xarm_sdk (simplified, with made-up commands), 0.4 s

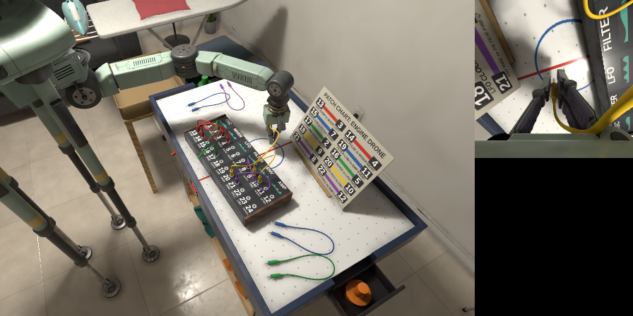R 630 -521 824, 0 0 -100, -76 65 0, 11. Base. Camera -47 -921 1660, 48 41 -78, 65 -76 0
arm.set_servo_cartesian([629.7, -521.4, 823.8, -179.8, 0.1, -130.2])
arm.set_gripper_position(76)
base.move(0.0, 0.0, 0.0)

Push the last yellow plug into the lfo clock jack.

arm.set_servo_cartesian([623.1, -528.6, 806.8, -179.8, 0.1, -130.2])
arm.set_gripper_position(8)
base.move(0.1, -0.1, 0.0)
